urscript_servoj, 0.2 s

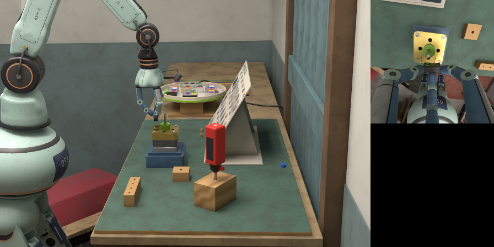R joints -7 12 124 -2 38 123, 380 45 185, 1 0 -100, -42 -91 0, 20, tips 0 -28 146, 22 13 146, 1 -1 142. Torso joints 306. Base. Camera 611 -1722 693, -7 95 -29, 100 6 -2
servoj([-0.1194, 0.2039, 2.1605, -0.0274, 0.6715, 2.1407])
rq_move(219)
set_thumb([0.000, -0.028, 0.146])
set_index([0.022, 0.013, 0.146])
set_middle([0.001, -0.001, 0.142])
set_torso([0.306])
set_base([0.000, 0.000, 0.0000])

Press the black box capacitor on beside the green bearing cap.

servoj([-0.1555, 0.2342, 2.1649, -0.0221, 0.6373, 2.2778])
rq_move(245)
set_thumb([0.000, -0.015, 0.141])
set_index([0.008, -0.002, 0.137])
set_middle([0.008, -0.004, 0.137])
